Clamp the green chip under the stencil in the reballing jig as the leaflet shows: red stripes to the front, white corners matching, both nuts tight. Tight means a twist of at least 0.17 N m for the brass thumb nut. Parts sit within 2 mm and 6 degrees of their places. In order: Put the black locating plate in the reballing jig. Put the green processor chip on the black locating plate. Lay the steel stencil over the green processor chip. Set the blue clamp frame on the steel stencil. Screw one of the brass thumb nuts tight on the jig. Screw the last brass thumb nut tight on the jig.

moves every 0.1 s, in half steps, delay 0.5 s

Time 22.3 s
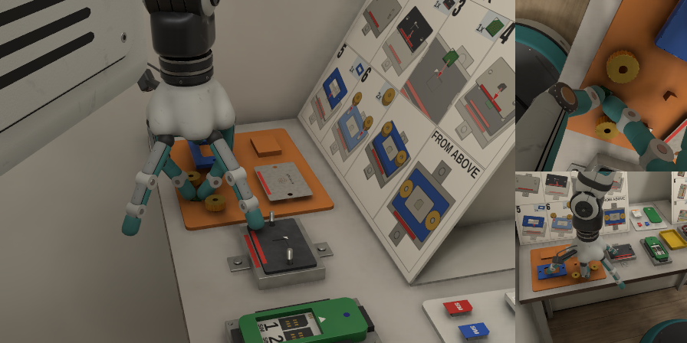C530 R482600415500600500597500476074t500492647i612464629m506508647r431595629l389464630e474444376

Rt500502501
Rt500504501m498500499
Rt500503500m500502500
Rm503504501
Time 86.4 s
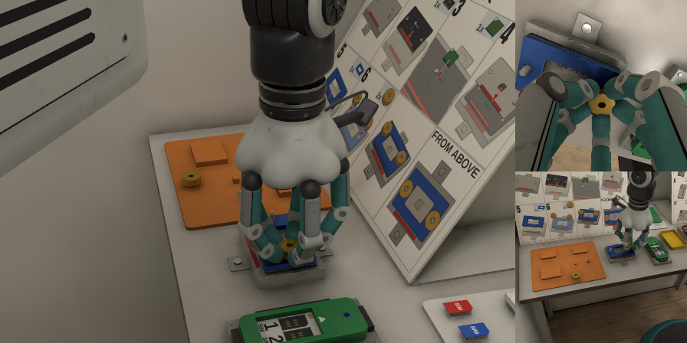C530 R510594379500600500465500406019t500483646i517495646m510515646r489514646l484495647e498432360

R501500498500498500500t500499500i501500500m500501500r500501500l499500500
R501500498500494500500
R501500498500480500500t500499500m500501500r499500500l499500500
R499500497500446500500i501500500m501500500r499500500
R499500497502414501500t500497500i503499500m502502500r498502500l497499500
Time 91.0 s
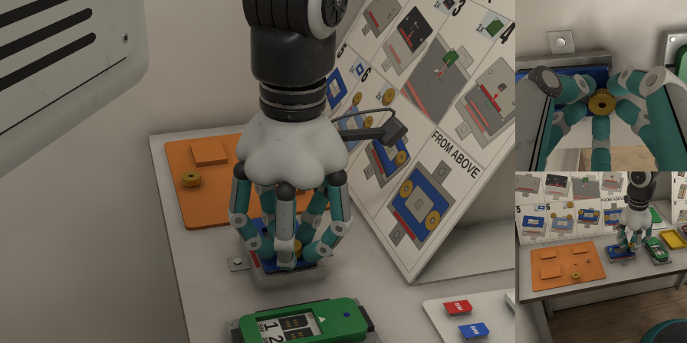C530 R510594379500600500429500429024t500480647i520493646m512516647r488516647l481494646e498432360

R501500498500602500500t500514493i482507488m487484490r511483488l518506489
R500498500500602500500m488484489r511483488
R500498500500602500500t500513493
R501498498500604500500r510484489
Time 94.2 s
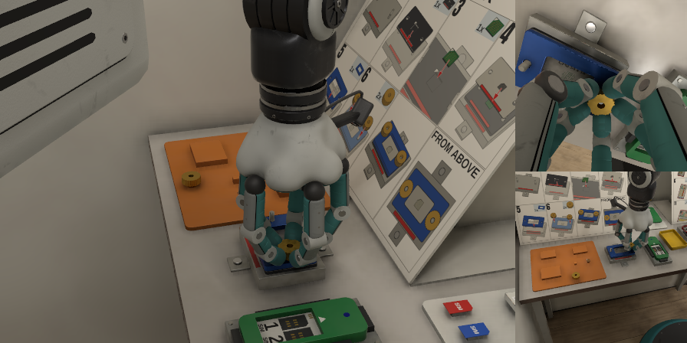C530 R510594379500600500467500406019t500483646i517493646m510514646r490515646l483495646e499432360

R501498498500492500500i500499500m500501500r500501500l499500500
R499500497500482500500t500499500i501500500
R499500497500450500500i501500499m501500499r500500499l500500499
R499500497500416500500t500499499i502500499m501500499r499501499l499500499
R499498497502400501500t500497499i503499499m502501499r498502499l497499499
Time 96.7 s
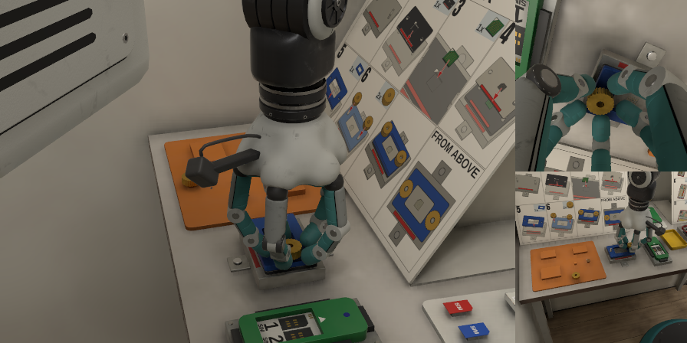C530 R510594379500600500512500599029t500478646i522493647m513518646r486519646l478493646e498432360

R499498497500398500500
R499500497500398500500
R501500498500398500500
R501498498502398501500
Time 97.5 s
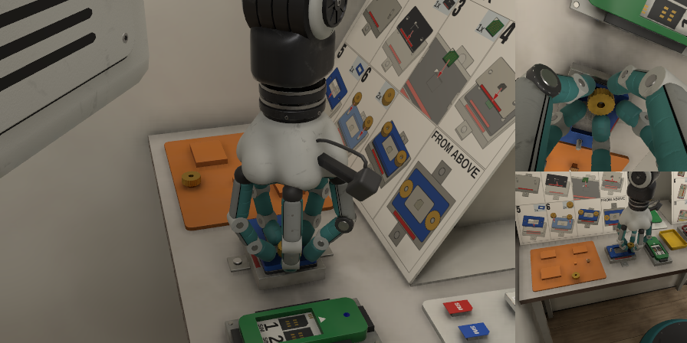C530 R510594379500600500401500513029t500478646i522493647m513518646r486519646l478493646e498432360

hold
hold
Rt500499500m501500500
Rt500503500i496501500m499497500r502497500l503501500
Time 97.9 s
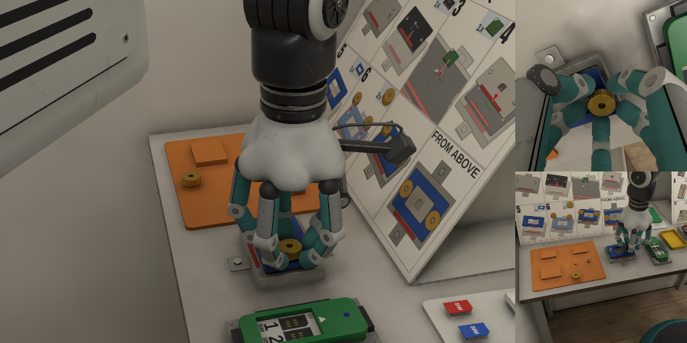C530 R510594379500600500420500440029t500478646i522493647m513518646r486519646l478493646e498432360

R499498497500502500500i495502500m498497500r503496500l504501500
R499498497500506500500t500504500i495502500m497497500l504501500
R499498497500516500500t500504500i495502499m497497500r503496500l505501500
R501500498502550501500t500504500i499500499m500500501r503496500l505501500
R501500498502584501500t500501499i495502497m498497498r502497498l503501498
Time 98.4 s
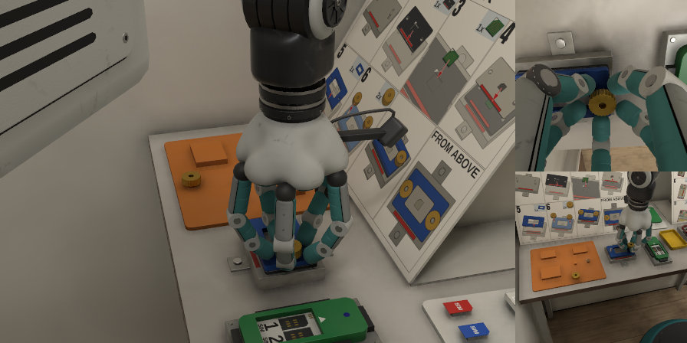C530 R510594379500600500430500429030t500477646i522493647m513518646r486519646l478493646e498432360

R499500497500598500500t500505497i488505494m493491494r506491494l509503494
R499500497500602500500t500510494i482507490m489486490r509486490l515505490
R501498498500602500500t500512494i481508489m489486490r510485490l517506490
R501498498500602500500t500511494
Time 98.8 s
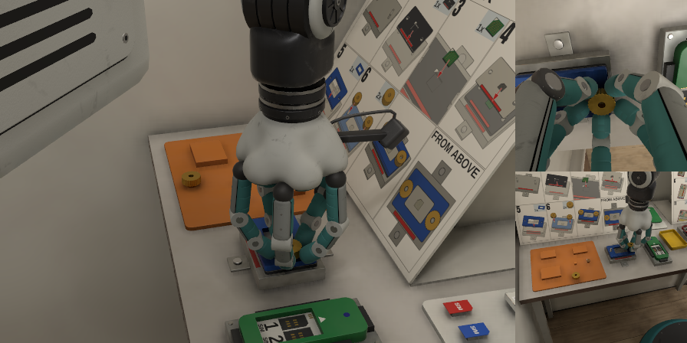C530 R510594379500600500423500437022t500482647i518494647m512516647r489516647l482494647e499432360

R498498499500602500500
R498498499500602500500m491486490
R500498500500602500500r509485490
R500496500500602500500
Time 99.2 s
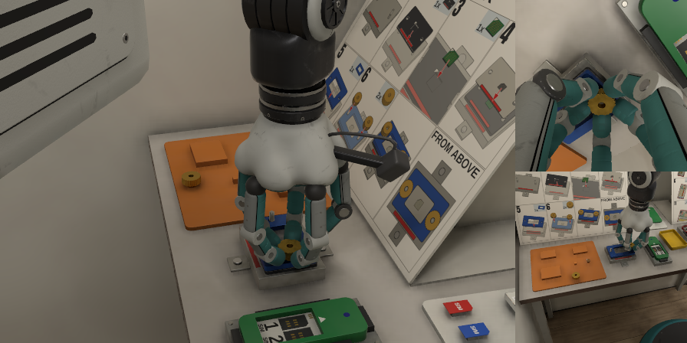C530 R510594379500600500400500506019t500482646i517494647m510514646r490515646l484494646e499432360

R500496500500602500500
R500498500502602501500
R500496500502602501500
R500496500500602500500
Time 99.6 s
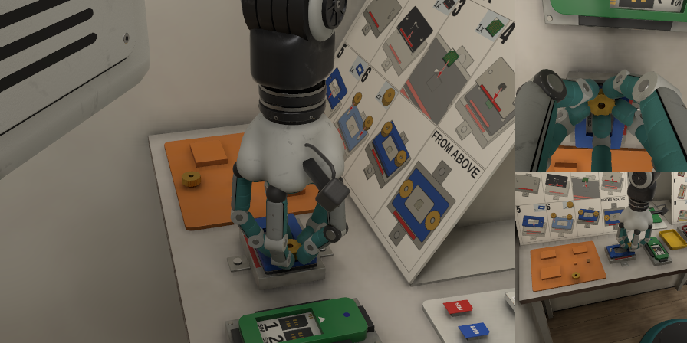C530 R510594379500600500433500574019t500483646i516494646m510514646r490514646l484494646e498432360

R500498500500602500500i483509490m492486491l516507490
R500496500500604500500
R501496498500604500500
R500498500500602500500
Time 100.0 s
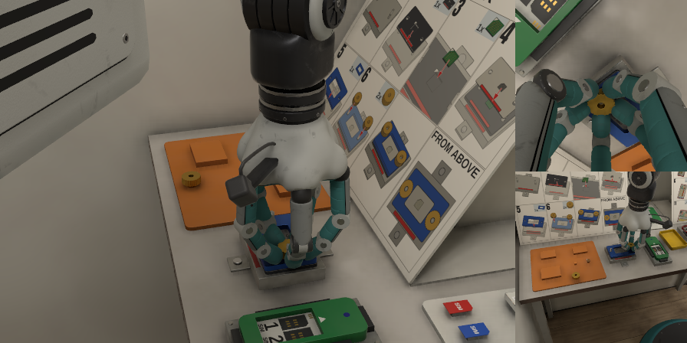C530 R510594379500600500504500600019t500483646i516494646m510514646r490514646l484494646e499432360

R500496500502602501500
R501496498503602499500
R501496498500602500500
R500496500500602500500
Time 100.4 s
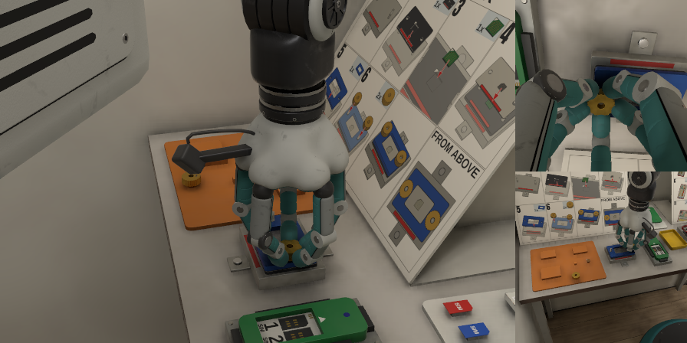C530 R510594379500600500573500568019t500483646i516494647m510514646r490514646l484494646e498432360

R500496500500602500500
R501496498500602500500
R501496498500602500500
R501496498500602500500
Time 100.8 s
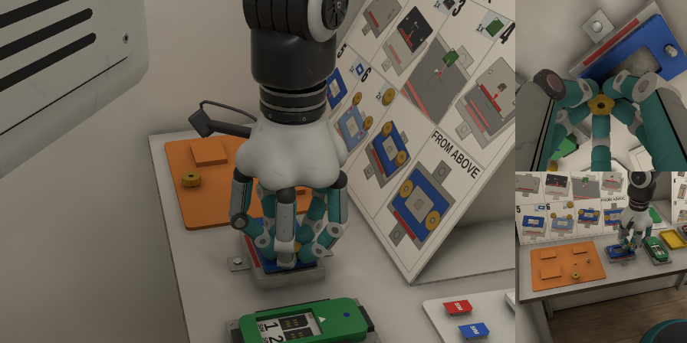C530 R510594379500600500600500498019t500483646i516494647m510514646r490514646l484494646e499432360

R501496498500602500500
R501496498500602500500
R501496498500602500500
R501496498500592500500
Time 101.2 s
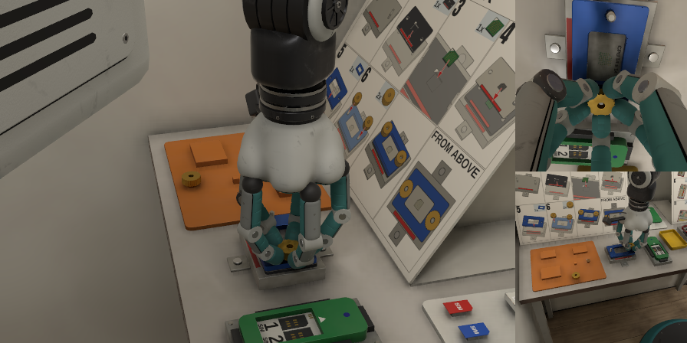C530 R510594379500600500570500428019t500483646i516494647m510514646r490514646l483494646e499432360

R499496497500554500500
R499496497500518500500
Rt500509495i486509491m494488493r507486491l514506491
Rt500507496i489508493m495490495r505488493l511505493
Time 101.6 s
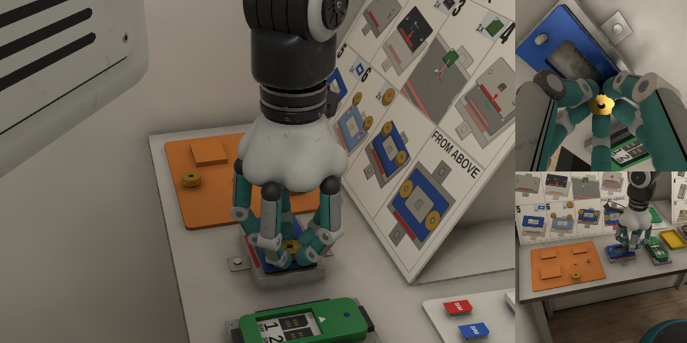C530 R510594379500600500500500400019t500483646i516494647m510514646r490514646l483494646e499432360

hold
hold
R499496497i488507493
R499494497
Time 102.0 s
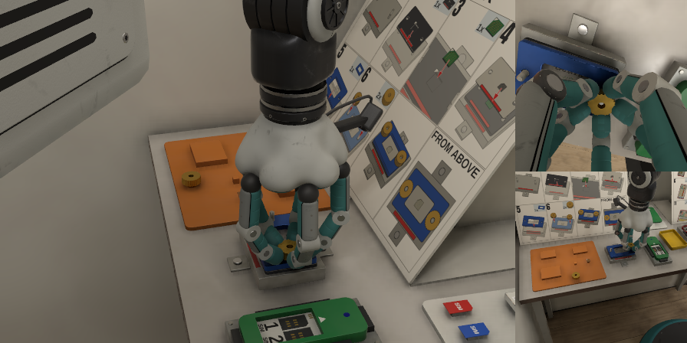C530 R510594379500600500466500406019t500483646i516494647m510514646r490514646l484494646e499432360

hold
Rt500508496i487507492m494489494r507488493l512506493
Rt500509495i485507491m493488492r508487491l514507492
Rt500510494i484507490m493487491r509486490l515507491
Rt500505498i492504496m496494496r504493496l507503496
R499494497500498500500t500499500i500501500m500500501r500500501l499500500
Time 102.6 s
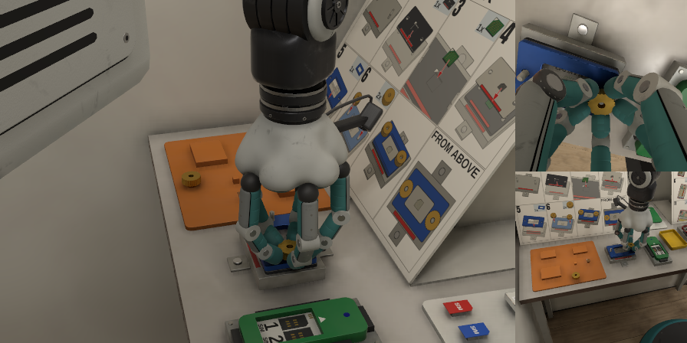C530 R510594379500600500466500406019t500483645i517494647m510514646r489514646l483494646e499432360

R499494497500496500500i501500500m500501500r499500500
R499496497500492500500t500499500m501500500r499501500
R499498497500466500500i501500499m501501499l500500499
R499498497500428500500t500499499i501500499r499501499l499500499
R499498497500404500500t500498500i502500500m501502500r499502500l498500500
R500498500500398500500t500498499i501500500m501501500
R500498500500400500500t500499500
R501500498502400501500i501499500m501501500
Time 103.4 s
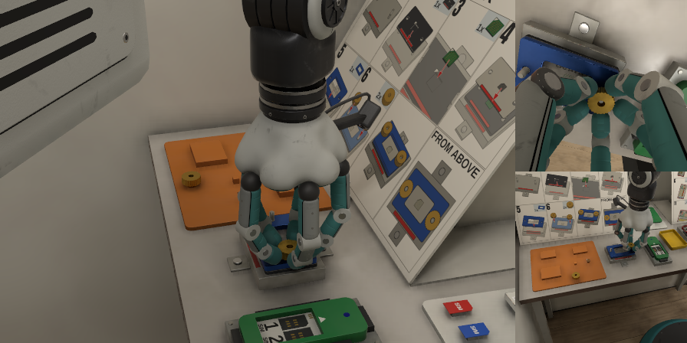C530 R510594379500600500473500404023t500480646i519494648m511516647r488515647l482494647e498432360

R499500497502398501500r499501500l499499500
R501498498500396500500t500500501
R501498498500398500500t500499501
R501498498500398500500l499500500
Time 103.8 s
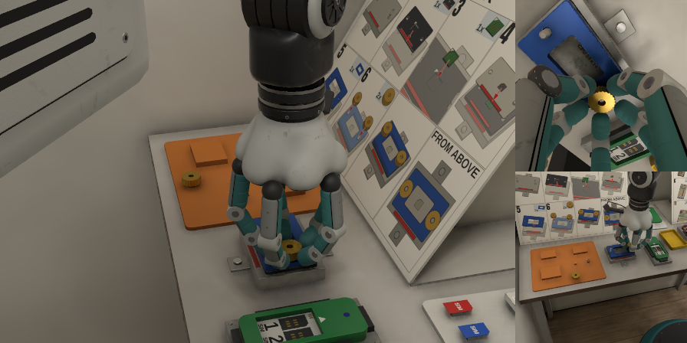C530 R509594379500600500533500406026t500479646i521494647m512517646r487517646l480494646e498432360

R499498497500398500500
R499498497500398500500
R501498498502398501500
R501498498502398501500
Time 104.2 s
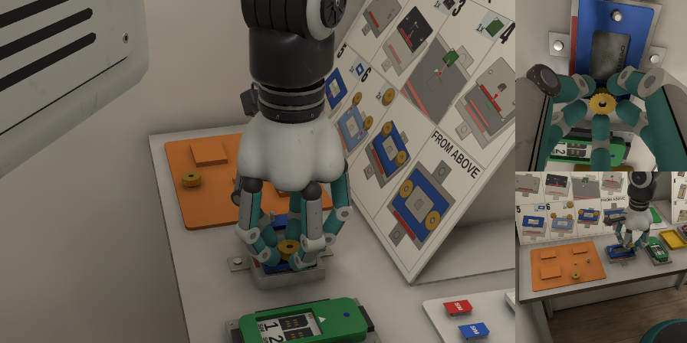C530 R510594379500600500593500464028t500478646i521493647m513518646r487518646l479493646e498432360

R501498498500396500500
R500500500500398500500
R500500500500400500500
R499498497501398498500
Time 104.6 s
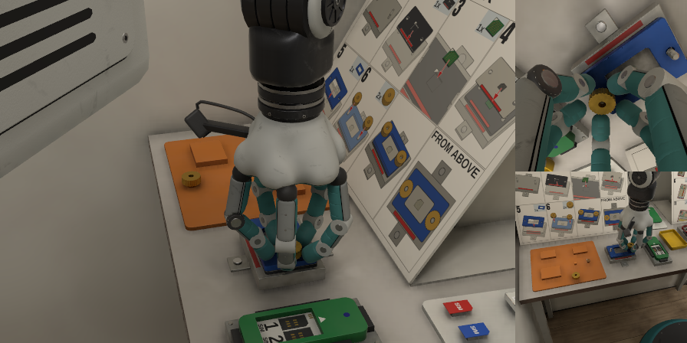C530 R509594379500600500592500540029t500477647i522493647m513518646r486518646l479493646e498432360

R499498497501398498500
R499498497500398500500
R501498498500398500500
R501498498500400500500
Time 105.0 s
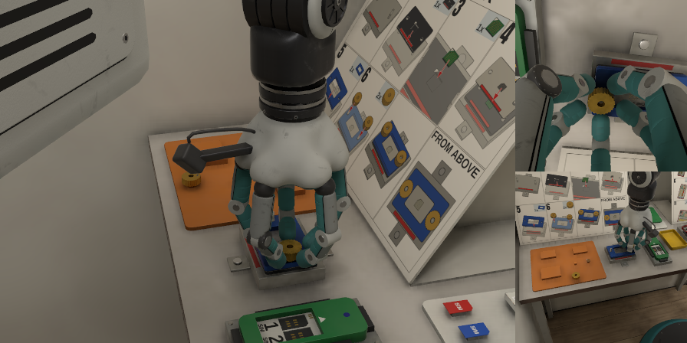C530 R510594379500600500538500592029t500477647i522493647m513518646r486518646l479493646e498432360

R501498498500400500500
R501498498500398500500
R499500497500398500500
R499500497500398500500
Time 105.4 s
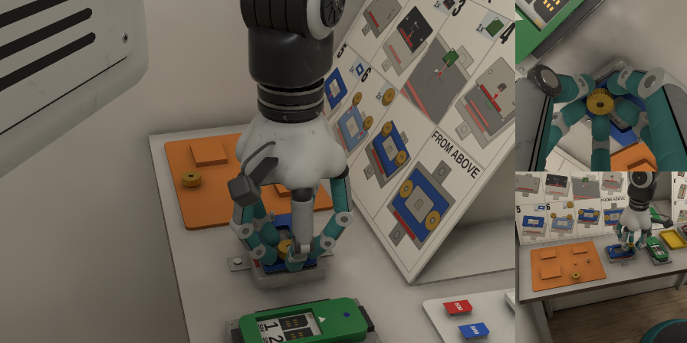C530 R509594379500600500462500593029t500477647i522493647m513518646r486518646l479493646e498432360

R501498498500398500500
R501498498500398500500
R499498497500400500500
R498498499502400501500
